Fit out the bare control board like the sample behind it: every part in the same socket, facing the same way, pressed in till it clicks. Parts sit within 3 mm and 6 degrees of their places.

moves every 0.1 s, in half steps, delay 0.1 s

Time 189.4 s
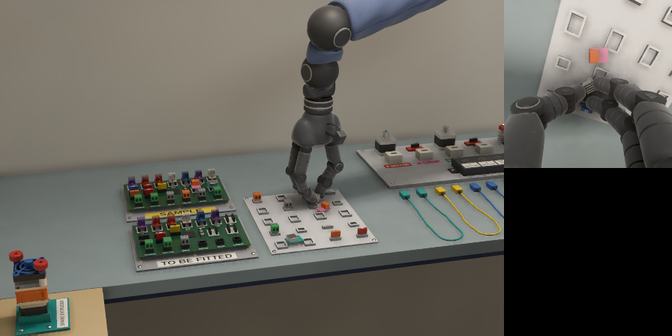C522 R530682664497600499415497447003t500486676i515516678m485507677e629562701

hold
Ri500492497
Ri500491497
hold
hold
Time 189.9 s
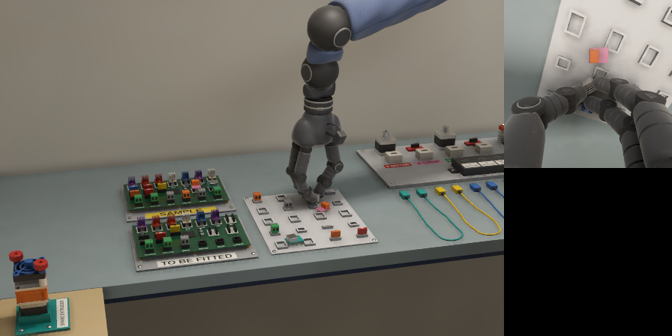C522 R530682664497600499415497447001t500487676i515516678m485506676e629562701

R501484497t500514494i500485495m500493497
R501472497t500525487i500477490m500485492
R498460496500498500500t500530482i500472486m500481489
R497458495500492500500i500471486m500485492
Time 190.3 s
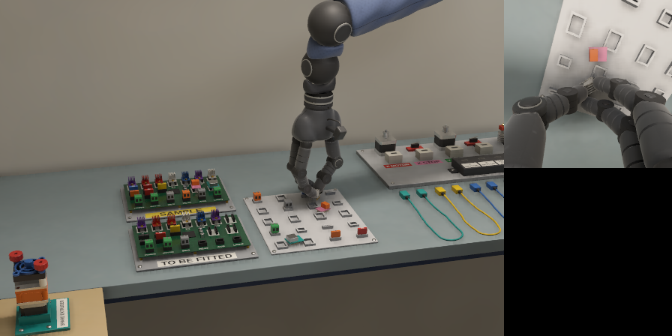C522 R530678664497600499415497447000t500489676i515516678m485500673e630561701

R491456491500474500500t500529483i500470486
R482456486497456499500e488472484
R472468480497436499500e473472477
R468482476497420499500e463476474
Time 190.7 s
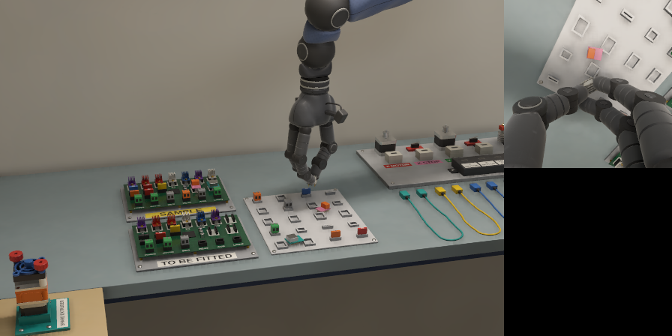C522 R526669661498600496435496424000t500489676i515516678m485498673e628554698

R465494475497412499500e455482471
R465496475498412501500e454482469
R465496475498410501500e449480465
R465496475500410500500e447478459
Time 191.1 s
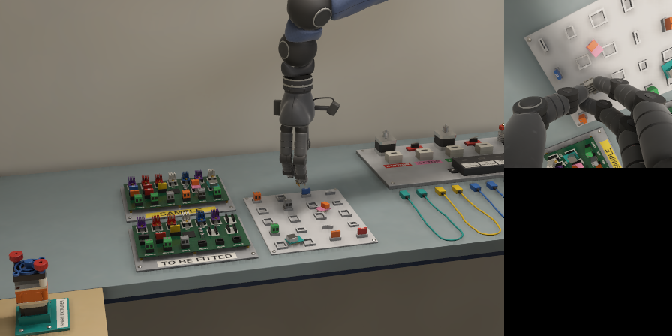C522 R519669657501600495493495400000t500489676i515516678m485498673e618549691

R464496473499408498500e442478455
R464498473499410498500e443478452
R464496473499410498500e443476448
R465498475500410500500e444476445
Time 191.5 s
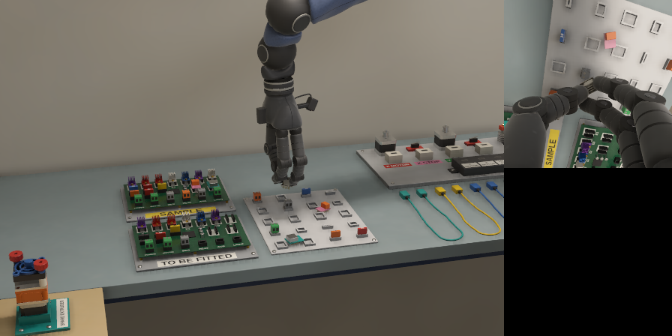C522 R511669651506600496556494417000t500489676i515516678m485498673e607543680

R466496472500408500500
R466496472500410500500e448498459
R465496475501410497500e451514468
R465498475501408497500e454520474
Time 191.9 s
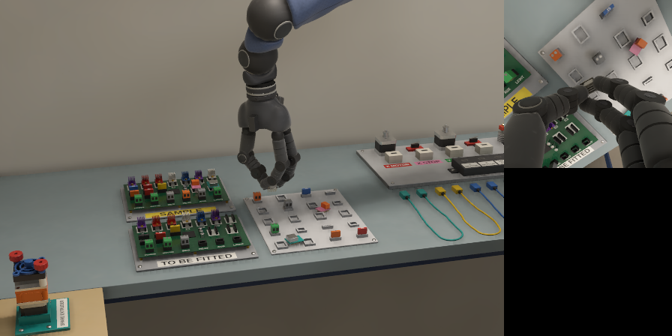C522 R504668646508600501595492469000t500489676i515516678m485498673e597541671

R466500472502408499500
R466498472503410501500e464502467
R466494472503410501500i500469485e467504469
R466496472502410499500
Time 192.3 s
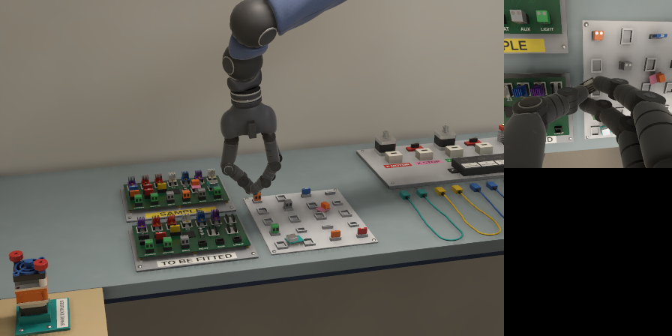C522 R496669641506600508594492534000t500489676i515516678m485498673e589541664

R466498472502410499500e475504477
R467500474503412501500e480510487
R471508478503420501500e485512492
R477512480501432502500e487524504
